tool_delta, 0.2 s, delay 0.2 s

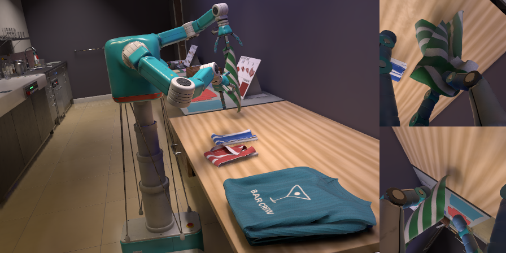R 153 339 1682, 41 60 69, -89 8 46, 44, tips 0 -29 124, 97 0 108, 0 28 123, -96 0 108. L 204 155 1976, 14 99 -6, 4 5 100, 0, tips 0 8 122, 76 0 121, 0 -3 120, -75 0 122. Base. Camera 1357, -3 29 96, 99 11 0

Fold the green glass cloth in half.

R514529513509480508501t500500500i500500500m500501500r501500501 L515461454502502506500t500474479i500500500m500530470r499500501 B500500500
